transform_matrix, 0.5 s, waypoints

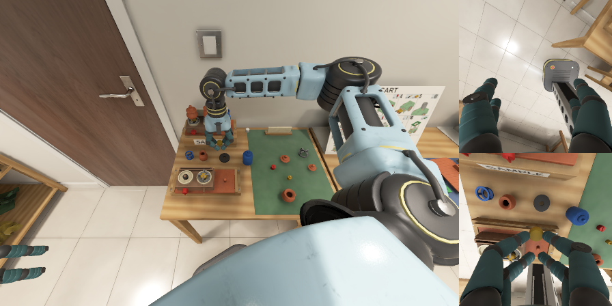R 463 -177 160, -8 3 -100, -36 -93 0, 18, tips 19 -16 131, 19 18 131, -19 11 129, -19 -9 129. L 292 330 259, 0 0 -100, 0 -100 0, 112, tips 19 66 131, 19 -66 131, -19 -66 131, -19 66 131. Base. Head -28 53. Camera 118 -35 593, 53 -29 -80, -47 -88 0
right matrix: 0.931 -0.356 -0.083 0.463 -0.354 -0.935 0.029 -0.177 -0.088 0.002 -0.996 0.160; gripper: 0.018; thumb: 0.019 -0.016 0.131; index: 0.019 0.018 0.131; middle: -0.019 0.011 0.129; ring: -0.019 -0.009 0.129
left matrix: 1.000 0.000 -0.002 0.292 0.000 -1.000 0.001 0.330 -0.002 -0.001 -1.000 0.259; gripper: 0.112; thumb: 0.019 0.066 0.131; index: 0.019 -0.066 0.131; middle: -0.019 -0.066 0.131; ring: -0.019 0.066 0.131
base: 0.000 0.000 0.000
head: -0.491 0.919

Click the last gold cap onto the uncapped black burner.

right matrix: 0.752 -0.655 -0.075 0.432 -0.651 -0.756 0.070 -0.024 -0.103 -0.004 -0.995 0.174; gripper: 0.003; thumb: 0.019 -0.011 0.130; index: 0.019 0.011 0.129; middle: -0.019 0.012 0.129; ring: -0.019 -0.008 0.129
left matrix: 1.000 0.000 -0.001 0.292 0.000 -1.000 0.000 0.331 -0.001 0.000 -1.000 0.258
